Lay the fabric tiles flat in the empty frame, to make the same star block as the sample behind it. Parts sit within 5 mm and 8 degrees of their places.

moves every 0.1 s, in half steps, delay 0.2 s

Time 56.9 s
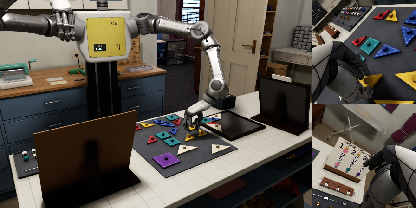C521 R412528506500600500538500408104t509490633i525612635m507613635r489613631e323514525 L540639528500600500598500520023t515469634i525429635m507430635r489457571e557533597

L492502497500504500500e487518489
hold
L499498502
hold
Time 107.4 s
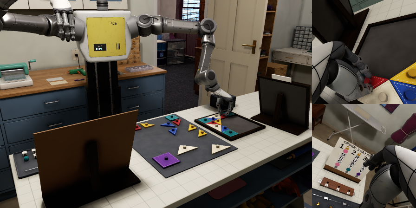C521 R412528506500600500538500408104t509490633i525612635m507613635r489613631e323513525 L595644589500600500402500522009t516464634i526437636m507439635r489453561e575532659

L498478499t499506500i500493500r500501505
L496472499t500503500i500497500r500501506
L487472489498504499500t500500501r500501505
L475476474500508500500t500499500r500502505
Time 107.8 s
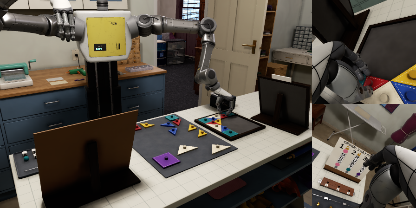C521 R412528506500600500538500408104t509490633i525612635m507613635r489613631e323513525 L595642589500600500402500522023t515470634i526429635m507431635r489455564e575531660

L460482451500514500500
L444488431500520500500r500501502
L429494414500526500500e499524438
L421496403500528500500e497522427
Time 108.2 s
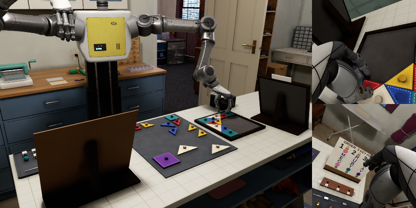C521 R412527506500600500538500408104t509490633i525612635m507613635r489613631e323513525 L590637583500600500404500528024t515470634i526429636m507429635r489456570e575530658

L418496399500530500500
L418496399500530500500
L418496399498530499500
L419498402498530499500e480526416
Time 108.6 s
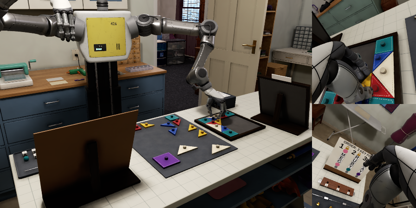C521 R412528506500600500538500408104t509490633i525612635m507613635r489613631e323514525 L574637562500600501412500547024t515470634i526429636m507429635r489457571e575535644

L419498400499530502500e476518415
L419498400499530502500e470518412
L417498401498528499500e466518413
L417496401498528499500
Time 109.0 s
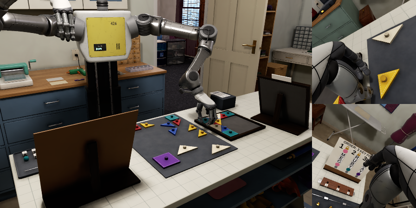C521 R412527506500600500538500408104t509490633i525612635m507613635r489613631e323513525 L557637540500600500425500566024t515470634i526429636m507429635r489457571e571540627

L419496400500530500500
L421496401500530500500e450512416
L419498402497530501500e444510415
L419496402497530501500e439512418
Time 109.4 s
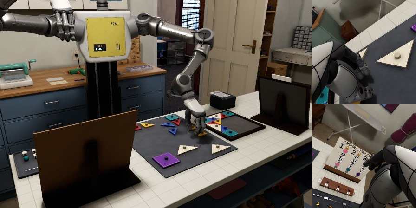C521 R412528506500600500538500408104t509490633i525612635m507613635r489613631e323513525 L539637518500600501441499581024t515470634i526429636m507429635r489457571e562544608

L421498403498530499500e432514420
L423502403498528499500e423514421
L432506413497524501500e423516431
L443510428497522501500e429518444
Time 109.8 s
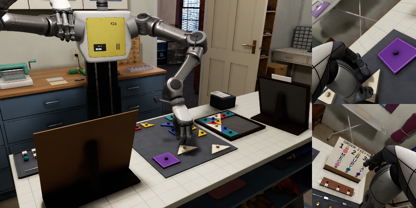C521 R412528506500600500538500408104t509490633i525612635m507613635r489613631e323514525 L521637495500600501461499592024t515470634i526429636m507429635r489457571e549546590

L460514453498516499500
L476512472498508499500
L491506488497504501500
hold
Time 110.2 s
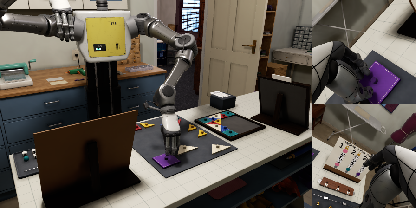C521 R411528505500600500538500408104t509490633i525612635m507613635r489613631e323513525 L508639479500600501477499597024t515470634i526429636m507429635r489457571e534548578

hold
hold
hold
hold
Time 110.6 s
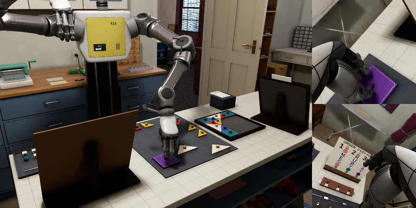C521 R411528506500600500538500408104t509490633i525612635m507613635r489613631e323513525 L507640477500600500479500598024t515470634i526429636m507429635r489457571e533549577

L502498505
L504500506
hold
hold
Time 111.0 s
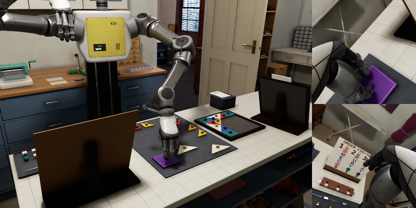C521 R411528506500600500538500408104t509490633i525612635m507613635r489613631e323513525 L507640477500600500479500598024t515470634i526429636m507429635r489457571e533550577

hold
L501510503t501497500i500504500m500503500
L504522501t501495500i500506500m500505500
L503520503i500506500
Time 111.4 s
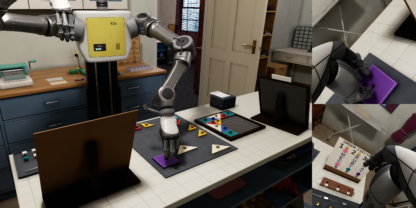C521 R411528506500600500538500408104t509490633i525612635m507613635r489613631e323513525 L507641477500600500479500598024t515470634i526429636m507429635r489457571e533550577

L501510503t501496500i500506500m500505500
L501504503t501496500i500506500m500505500
Li500506499m500505500
Lt500501500i499503499m500505500
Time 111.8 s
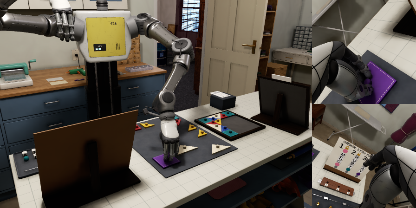C521 R411528506500600500538500408104t509490633i525612635m507613635r489613631e323513525 L508645477500600500479500598012t516464634i526437636m507435635r489457571e531553577

Li499501499m500505500
Lm500505500
Lt500496500i500501500m500500499
Lt501491498i499503499m499501499r500500499
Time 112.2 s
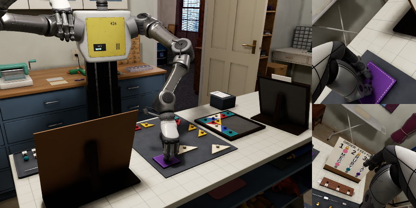C521 R411528506500600500538500408104t509490633i525612635m507613635r489613631e323513525 L508645477500600500479500598009t516465634i526439635m507441636r489457571e531553577

Lt501492498r500500497
L501486503t501493498i499504499m500503499
L502472505t500494499i499505499r500500497
L512460515500496500500t500494499r500500497
L526458529500492500500t500494498r500500497e533466514
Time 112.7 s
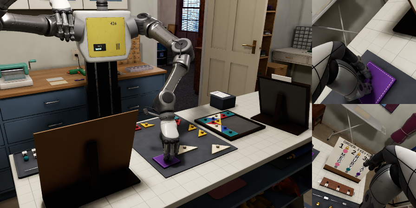C521 R411528506500600500538500408104t509490633i525612635m507613635r489613631e323513525 L507644477500600500479500598007t516463634i525439636m506441635r489457568e532553577

L546466549500488500500t500493498r500499497e549468529
L563476566500486500500t500492497i499505498e560478545
L579488580500482500500t500491497i499506498m499503498r500499498e565490560
L591496589502478501500t500491497r500499497e566490569
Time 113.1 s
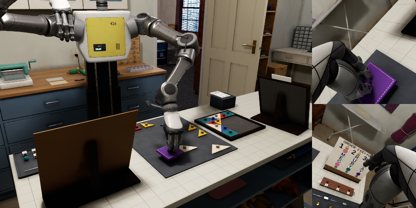C521 R411528506500600500538500408104t509490633i525612635m507613635r489613631e323513525 L513636483500600500473500596006t516463634i525439636m507441635r489456565e540546581

L593500594502476501500t500491498e562492574
L592500593502476501500t500491498m500503499r500499498e557490576
L592500593500478500500t500492498r500499499e552486574
L593502596502478501500t500492498r500499499
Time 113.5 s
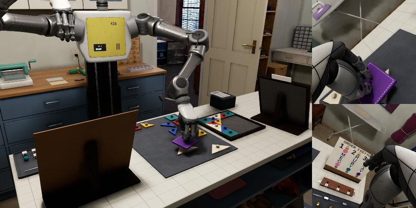C521 R412528506500600500538500408104t509490633i525612635m507613635r489613631e323513525 L531635501500600499459501591006t516463634i526439636m506442634r489455562e555543597

L593498594502478501500t500492497
L592500593502476501500t500492497m500502499
L592500593500476500500t500492497e529484572
L590498591500478500500t499492498e525478571
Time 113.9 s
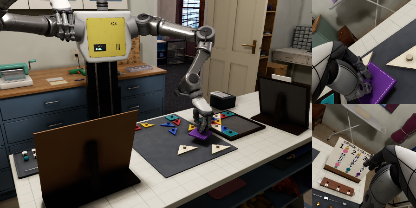C521 R412528506500600500538500408104t509490633i525612635m507613635r489613631e323514525 L552635521500600500444500583006t516463634i526439636m506442635r489454560e567540616

L590498591500478500500t499492498e521482571
L590500593502476501500t499491498e517482570
L590500593501476498500t499491498e513480564
L588502590501478498500t499491498
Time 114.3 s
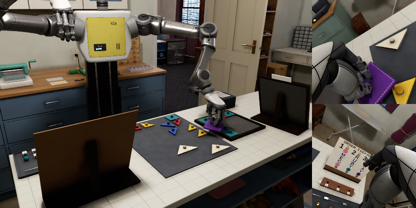C521 R412528506500600500538500408104t509490633i525612635m507613635r489613631e323513525 L572635541500600499430500572006t516463634i526440636m507442635r489454560e573536633

L579504580500480500500t499492497
L565508566500484500500t499492497
L544510548501488498500t499492497
L526508529501492498500t499492498
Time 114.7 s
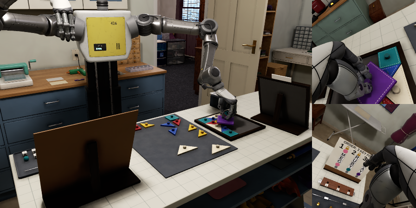C521 R412528506500600500538500408104t509490633i525612635m507613635r489613631e323513525 L591636560500600499419500559006t516463635i526439636m507441635r489454560e575532648

L512504515t499492498
Lt499492498
Lt499491498
Lt498491498
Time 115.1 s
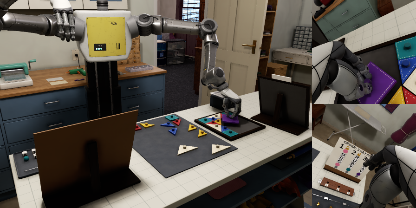C521 R412528506500600500538500408104t509490633i525612635m507613635r489613631e323513525 L598638567500600500416500554006t516463634i526440636m507442635r489454560e575533652

Lt498492498
Lt498492497
Lt498492497
L496496499t498492497
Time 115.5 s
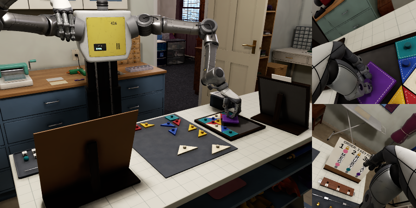C521 R412528506500600500538500408104t509490633i525612635m507613635r489613631e323513525 L598638567500600500416500554006t516463635i526440636m507442635r489454560e575533652

Lt498492498m500501500
Lt498492498
Lt498492498
Lt498492497m500502499
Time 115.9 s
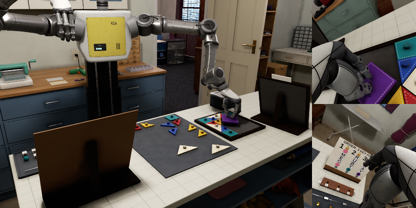C521 R412528506500600500538500408104t509490633i525612635m507613635r489613631e323513525 L598638567500600500416500554006t516463634i526440636m507441635r489454560e575533652

L497502501t498492497
L496514501t498492497
L496522501t498492498e499512480
L497522501t498492498e498514487
